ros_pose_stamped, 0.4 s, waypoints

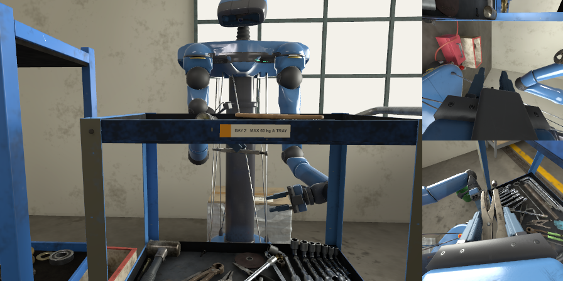R 433 -30 364, 29 71 -64, 94 -32 8, 48. L 416 92 146, -9 -96 -26, -18 -24 95, 36. Camera 1498 -77 516, -99 -5 -12, -5 100 0
right_pose: {position: {x: 0.4334, y: -0.0298, z: 0.3639}, orientation: {x: -0.727, y: -0.540, z: -0.364, w: 0.218}}
right_gripper: {position: 0.0482}
left_pose: {position: {x: 0.4163, y: 0.0922, z: 0.1460}, orientation: {x: 0.789, y: -0.098, z: 0.017, w: 0.607}}
left_gripper: {position: 0.0355}

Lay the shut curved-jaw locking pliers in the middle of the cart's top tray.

right_pose: {position: {x: 0.4331, y: -0.0308, z: 0.4665}, orientation: {x: -0.726, y: -0.541, z: -0.364, w: 0.218}}
right_gripper: {position: 0.0383}
left_pose: {position: {x: 0.4156, y: 0.0919, z: 0.2481}, orientation: {x: 0.788, y: -0.098, z: 0.017, w: 0.607}}
